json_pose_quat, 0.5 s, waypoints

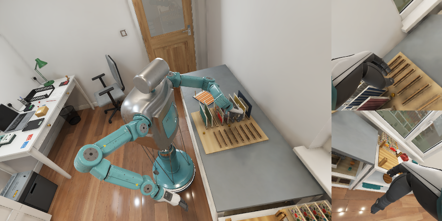R 323 -467 163, 0 0 -100, 100 0 0, 96, tips 15 -12 123, 21 106 124, 4 106 125. L 553 145 184, -1 -2 -100, -88 -48 2, 18, tips 15 -31 124, 21 -63 125, 4 -63 125. Base. Camera 549 -661 1076, -40 61 -68, 91 37 -20
{"right": {"position": [0.323, -0.467, 0.163], "rotation": [0.000, -0.707, -0.707, -0.001], "gripper": 0.096, "thumb": [0.015, -0.012, 0.123], "index": [0.021, 0.106, 0.124], "middle": [0.004, 0.106, 0.125]}, "left": {"position": [0.553, 0.145, 0.184], "rotation": [0.012, 0.861, -0.508, 0.003], "gripper": 0.018, "thumb": [0.015, -0.031, 0.124], "index": [0.021, -0.063, 0.125], "middle": [0.004, -0.063, 0.125]}, "base": [0.000, 0.000, 0.000]}

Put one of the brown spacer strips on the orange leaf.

{"left": {"position": [0.550, 0.145, 0.058], "rotation": [0.002, 0.868, -0.497, 0.001], "index": [0.021, -0.064, 0.125]}}
